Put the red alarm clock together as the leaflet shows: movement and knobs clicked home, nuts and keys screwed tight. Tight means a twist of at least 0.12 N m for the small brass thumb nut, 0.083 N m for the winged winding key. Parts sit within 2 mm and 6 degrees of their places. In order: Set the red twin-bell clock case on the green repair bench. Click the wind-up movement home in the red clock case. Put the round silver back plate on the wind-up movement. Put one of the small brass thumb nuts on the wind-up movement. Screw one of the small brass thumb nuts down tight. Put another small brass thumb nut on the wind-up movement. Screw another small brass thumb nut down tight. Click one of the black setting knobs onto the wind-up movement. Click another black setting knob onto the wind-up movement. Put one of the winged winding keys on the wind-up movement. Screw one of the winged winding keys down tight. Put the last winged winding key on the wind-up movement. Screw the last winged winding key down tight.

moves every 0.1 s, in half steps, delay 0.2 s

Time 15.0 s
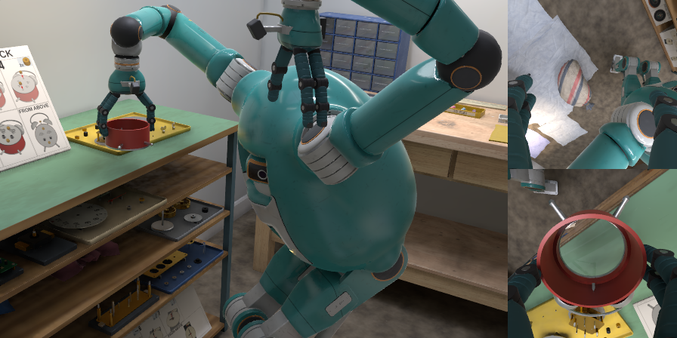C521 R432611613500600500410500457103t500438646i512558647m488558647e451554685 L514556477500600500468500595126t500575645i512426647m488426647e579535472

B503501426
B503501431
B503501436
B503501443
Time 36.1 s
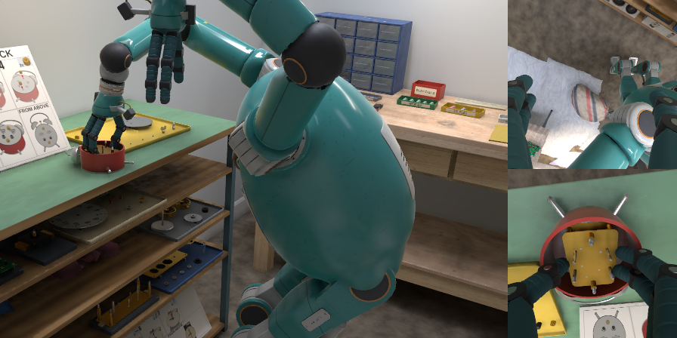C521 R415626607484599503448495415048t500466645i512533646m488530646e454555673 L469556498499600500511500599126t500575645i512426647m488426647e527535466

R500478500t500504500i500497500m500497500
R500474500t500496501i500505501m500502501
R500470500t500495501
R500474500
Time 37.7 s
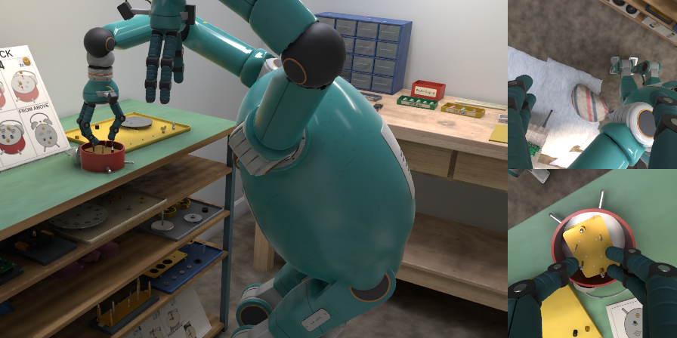C521 R414619608500600500421500438029t500477645i512522647m488524646e454555671 L469556498499600500511500599126t500575645i512426647m488426647e527535466

R500506500t500500501i500501500m500498500
R500516500t500499500i500501500
R500522500
R500522500e498502498
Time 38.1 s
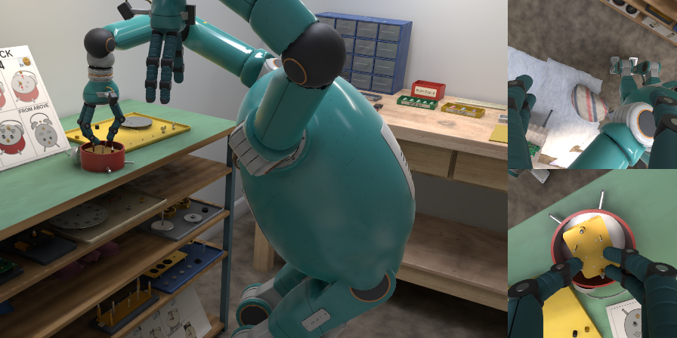C521 R414621608500600500421500438026t500478645i512521646m488522646e454556671 L469556498499600500511500599126t500575645i512426647m488426647e527535466

R500518500t500499500
R500514500
R500516500
R498518500
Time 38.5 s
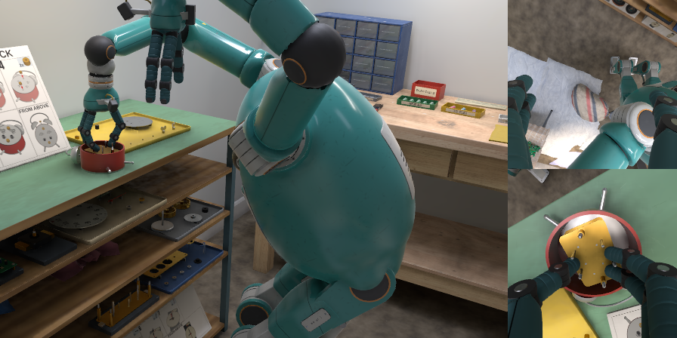C521 R414625608500600500421500438027t500477645i512521646m488521646e453556671 L470556498499600500511500599126t500575645i512426647m488426647e527535466

R498520500
Rm500501501
R500518502m500500501
Rt500504500i500498500m500498500
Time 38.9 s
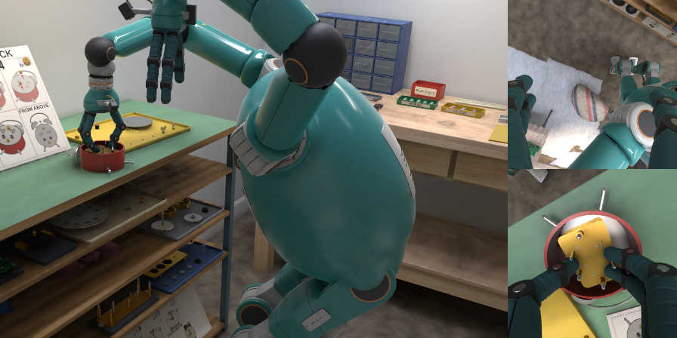C521 R414625608500600500421500438027t500476645i512521646m488521646e453557671 L470556498499600500511500599126t500575645i512426647m488426647e527535466

Rt500506499i500496499m500496499
R500510500t500503500i500499500m500499500
R500498500t500494500i500507500m500507500
R500486500t500486501i500516501m500515501
R500476500t500485501i500517501m500516501
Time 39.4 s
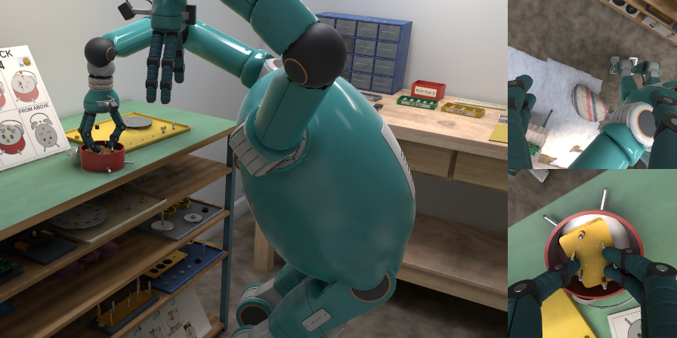C521 R414625608501600500421501438026t500477645i512520646m488521646e453557671 L470556498499600500511500599126t500575645i512426647m488426647e527535466

R500474500
R500476500t500495500
R500490498498486502500
R502506498495464505500
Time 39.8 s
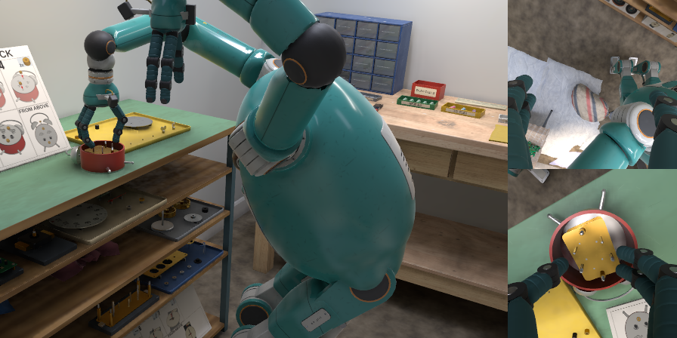C521 R414619608500600500422500437057t500463646i512536647m488536647e454555671 L470556498499600500511500599126t500575645i512426647m488426647e527535466

R502518498493454507500e505510521
R500520500493456507500
R500514500495470505500
hold
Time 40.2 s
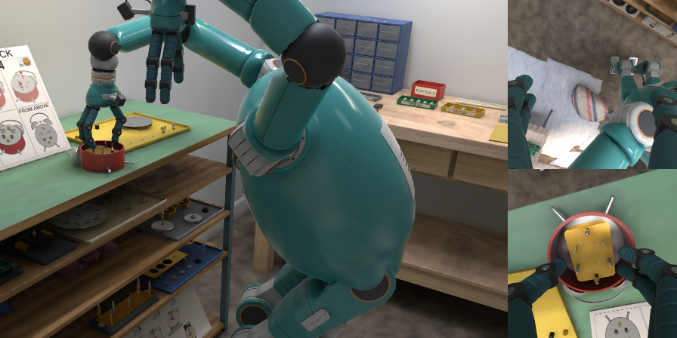C521 R414623608496600494445493417057t500462646i512537647m488537647e454557675 L470556498499600500511500599126t500575645i512426647m488426647e527535466

R500500500
hold
hold
R500506500
R498512500498500498500
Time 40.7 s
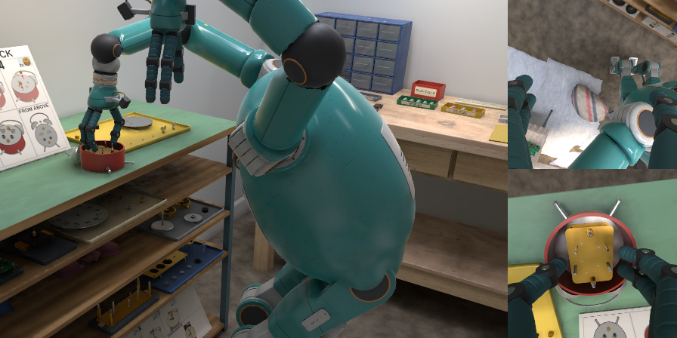C521 R414623608495600494447492415057t500462646i512537647m488537647e455558676 L469556498499600500511500599126t500575645i512426647m488426647e527535466

R498516500
R498514502
R500512502
R500508500
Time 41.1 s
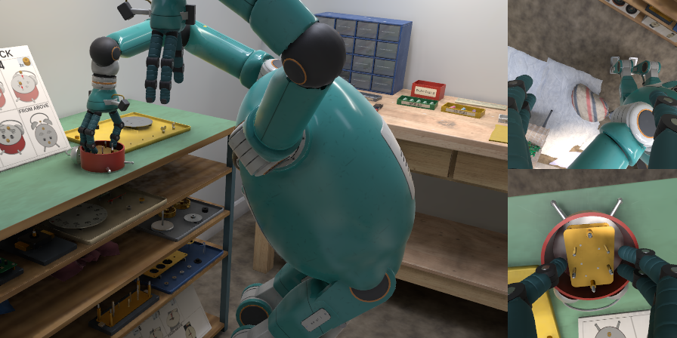C521 R414626608496600493447492415057t500462646i512537647m488537647e454559676 L469556498499600500511500599126t500575645i512426647m488426647e527535466

R500506500
hold
R500500500
hold
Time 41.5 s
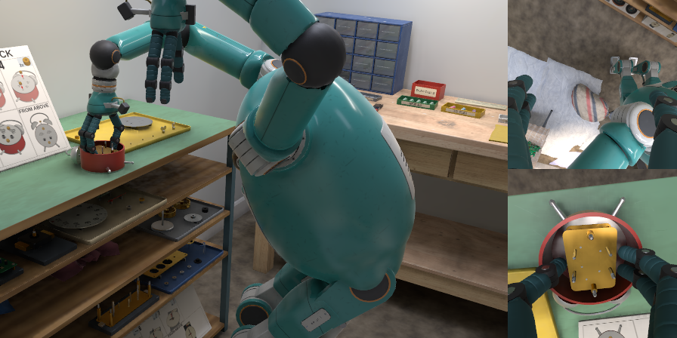C521 R414627608496600493447492416057t500462646i512537647m488537647e454560676 L469556498499600500511500599126t500575645i512426647m488426647e527535466

Rt500502500i500498500m500498500
Rt500505500i500495500m500495500
hold
Rt500501500i500499500m500499500
Rt500505499i500498499m500497499
Rt500509498i500495499m500494499
Rt500510498i500493499m500493499
Rt500511498i500492499m500492499
hold
Rt500511498
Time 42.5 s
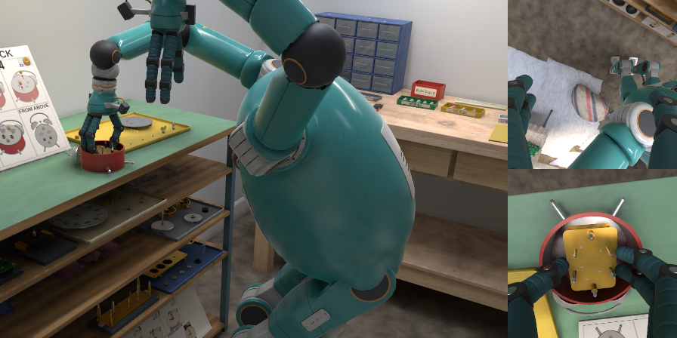C521 R414627608496600493447492416050t500465645i512533646m488533647e454560676 L470556498499600500511500599126t500575645i512426647m488426647e527535466

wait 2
R500504500
R500506500
R500504500
R500500500
R500496500
R500494500
hold
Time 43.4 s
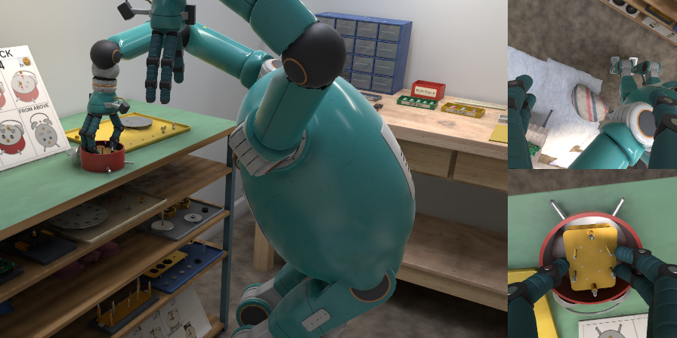C521 R414627608496600493447492416050t500466645i512532646m488533647e454560676 L469556498499600500511500599126t500575645i512426647m488426647e527535466

Rm500493499
Rt500507499i500494499
Rt500506499i500495499m500494499
Rt500504500i500497500m500496500
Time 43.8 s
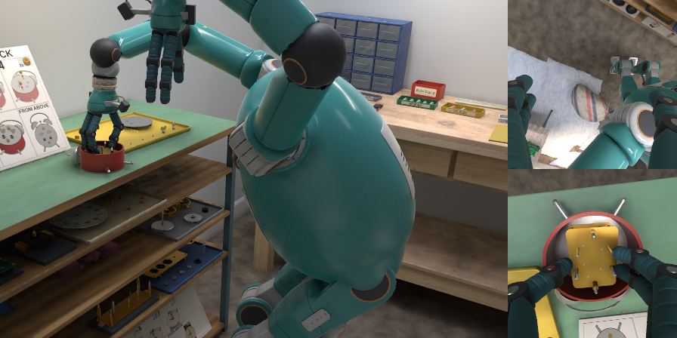C521 R414626608496600493447492416045t500469645i512530646m488531646e454560676 L470556498499600500511500599126t500575645i512426647m488426647e527535466

R500500500t500503500i500498500
R500496500m500497500
R500500500t500502500i500499500
R500506500m500498499
Rt500501500i500500499
R500506500t500501500i500501500
